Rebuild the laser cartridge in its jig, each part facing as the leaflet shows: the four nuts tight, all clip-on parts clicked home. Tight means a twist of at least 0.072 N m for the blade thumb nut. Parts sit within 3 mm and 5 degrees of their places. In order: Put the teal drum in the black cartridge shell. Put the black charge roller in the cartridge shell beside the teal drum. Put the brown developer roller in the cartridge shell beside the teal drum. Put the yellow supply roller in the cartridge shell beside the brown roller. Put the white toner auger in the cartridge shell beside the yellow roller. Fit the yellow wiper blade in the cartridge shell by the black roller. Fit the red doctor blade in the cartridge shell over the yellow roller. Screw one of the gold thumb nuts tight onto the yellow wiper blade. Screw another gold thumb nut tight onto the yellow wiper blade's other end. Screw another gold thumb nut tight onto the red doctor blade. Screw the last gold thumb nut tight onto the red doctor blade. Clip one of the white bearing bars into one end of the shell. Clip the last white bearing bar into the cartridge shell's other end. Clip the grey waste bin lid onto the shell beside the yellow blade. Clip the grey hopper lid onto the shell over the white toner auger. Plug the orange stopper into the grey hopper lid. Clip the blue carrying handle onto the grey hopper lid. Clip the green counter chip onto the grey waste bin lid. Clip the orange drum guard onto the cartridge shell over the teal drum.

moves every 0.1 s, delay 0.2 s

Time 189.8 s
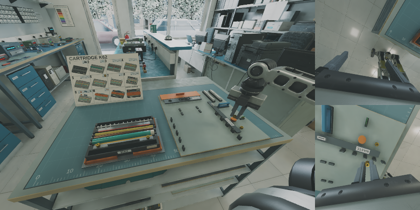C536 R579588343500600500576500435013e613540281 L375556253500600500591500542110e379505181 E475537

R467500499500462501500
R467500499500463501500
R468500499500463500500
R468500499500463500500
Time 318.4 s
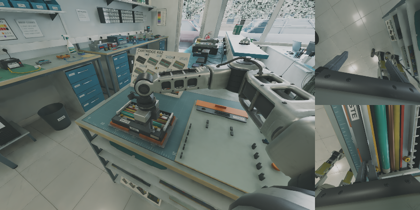C536 R485596331503600499543500591008e556533327 L375557253500600500591500542110e379506181 E475537

R500498500500500500507
hold
R500501500
R502496501
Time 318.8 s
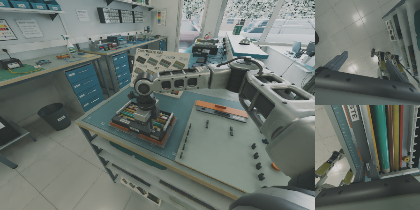C536 R485596331502600499542500591015e555533327 L375557253500600500591500542110e379506181 E475537

R506486502
R517481506500506500509e517488496
R532485511500515500500
R543492516500521500508
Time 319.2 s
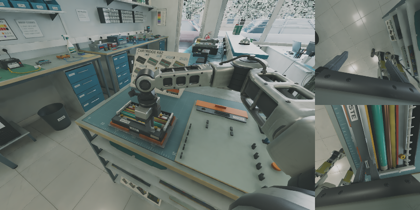C536 R489591332502600499546500589024e559530326 L375557253500600500591500542110e379506181 E475537

R548497517500523500500
R549499518500524500509
R550499518500523500500
R550500518500523500508e537500478
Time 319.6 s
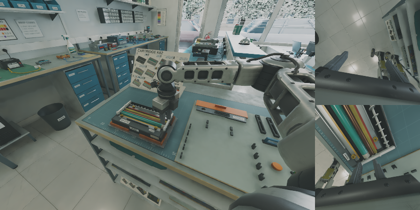C536 R509589339501600499573500569041e577530320 L375557253500600500591500542110e379506181 E475537

R550500518501523500500
R550500518501523500508
R550500518500522499500
R550500518500522499509
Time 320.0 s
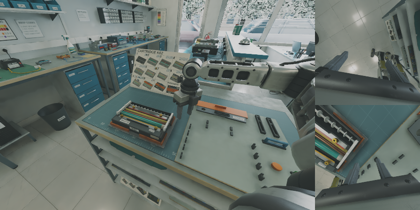C536 R531589347500600499592500540057e592531310 L375557253500600500591500542110e379506181 E475537

R549500518500523500500
R550500518500523500508
R550500518501522500500
R550500518501522500509
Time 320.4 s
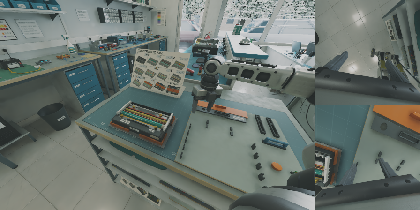C536 R552589355500600498600500506074e600533302 L375557253500600500591500542110e379506181 E475537

R550500518501523499500
R547503517500523499508
R543507516500522500500
R534511513501517500500
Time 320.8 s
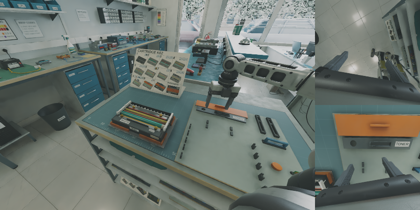C536 R574589363500600499596500472091e604534297 L375557253500600500591500542110e379506181 E475537

R521515508501508499500
R509513504
hold
R500501500
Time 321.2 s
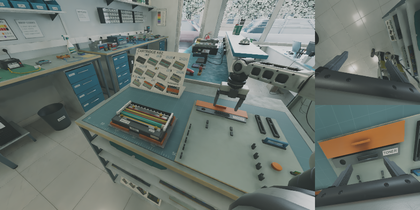C536 R584595367500600500590500457091e604535297 L375557253500600500591500542110e379506181 E475537

hold
hold
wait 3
R500507500
R500514500
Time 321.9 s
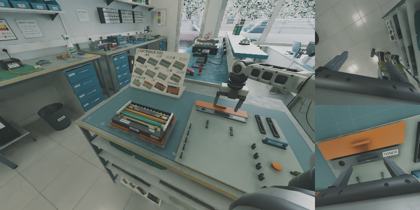C536 R584595367500600500591500458091e604535297 L375557253500600500591500542110e379506181 E475537

R499517501
R499516501
R500514500
R501512499
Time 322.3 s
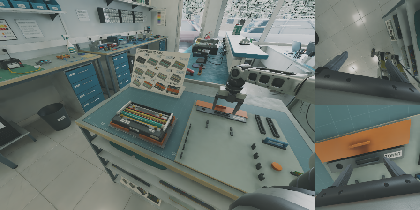C536 R584601367500600500591500458091e603536298 L375557253500600500591500542110e379506181 E475537

R500507500
hold
hold
R500499500500500500460
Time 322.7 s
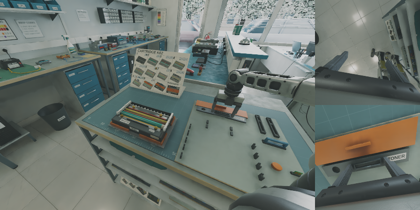C536 R584605367500600500591500458091e603536299 L375557253500600500591500542110e379506181 E475537

R500499500500500500460
R500500500500500500460
R500500500500500500490
R500500500500500500490
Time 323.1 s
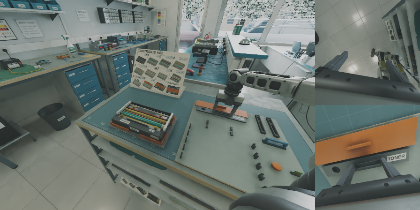C536 R584604367500600500591500458076e603536299 L375557253500600500591500542110e379506181 E475537

R500500500500500500490
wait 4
R500488500
R499476500
R490470500e500492500 Le500500501
R479470500
R465477501
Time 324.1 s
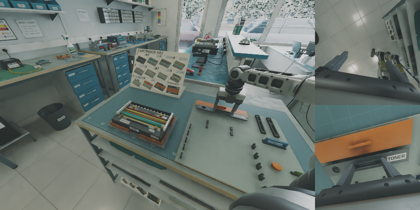C536 R584598367500600500591500458076e603534298 L375557253500600500591500542110e379506181 E475537

R455487500
R449494501
R448498501
R447500500500500501500
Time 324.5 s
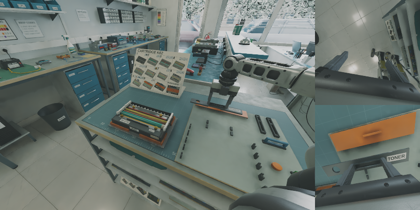C536 R567589367501600500591499458076e599532304 L375557253500600500591500542110e379506181 E475537

R447500500e478494519
R448500501e474493521
R448498501e472497521
R447499500e470499520
